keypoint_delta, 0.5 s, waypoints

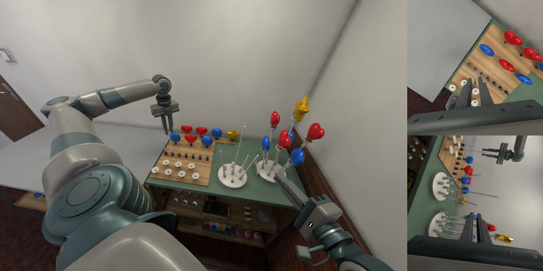R 265 410 283, -21 12 97, -2 -99 12, 9. L -193 450 609, -3 100 0, 82 3 58, 19. Base. Head 46 38. Camera 650, 0 62 79, 100 0 0

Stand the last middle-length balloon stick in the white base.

R500501500500503499499494500 L500510500500500500500500500 B500500500 E499500
